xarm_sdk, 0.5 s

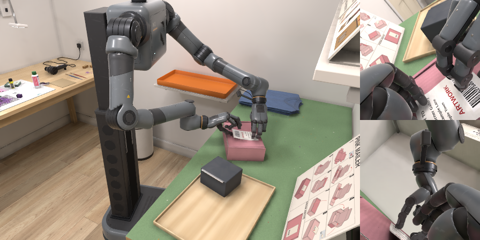R 483 -26 104, 76 13 -64, 62 18 77, 33, tips 16 19 124, 25 68 124, 6 68 124, -13 40 67. L 575 -18 88, 1 0 -100, -17 99 0, 26, tips 17 -25 124, 25 -67 125, 6 -68 125, -13 -40 67. Base. Camera 461 -1123 741, -18 86 -49, 98 21 1
right.set_servo_cartesian([483.4, -26.1, 104.0, 129.9, 3.1, 102.1])
right.set_gripper_position(288)
right.move_thumb(16.3, 19.1, 124.2)
right.move_index(25.4, 68.0, 124.3)
right.move_middle(5.6, 68.1, 124.4)
right.move_ring(-13.1, 40.4, 66.8)
left.set_servo_cartesian([574.8, -18.1, 87.9, 179.9, 0.7, -170.3])
left.set_gripper_position(233)
left.move_thumb(16.8, -24.6, 123.8)
left.move_index(25.4, -67.3, 125.0)
left.move_middle(5.6, -67.5, 124.8)
left.move_ring(-13.1, -40.2, 66.8)
base.move(0.0, 0.0, 0.0)

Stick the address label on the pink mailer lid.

right.set_servo_cartesian([475.7, -27.3, 109.7, 129.9, 3.1, 102.1])
right.set_gripper_position(244)
right.move_thumb(16.6, 24.8, 123.4)
right.move_index(25.3, 68.1, 124.3)
right.move_middle(5.6, 68.2, 124.4)
right.move_ring(-13.2, 40.4, 66.9)
left.set_servo_cartesian([574.4, -15.8, 81.2, 179.6, 0.4, -170.2])
left.set_gripper_position(269)
left.move_thumb(15.8, -23.1, 124.2)
left.move_index(25.3, -70.1, 125.1)
left.move_middle(5.6, -69.9, 126.3)
left.move_ring(-13.2, -40.2, 66.9)
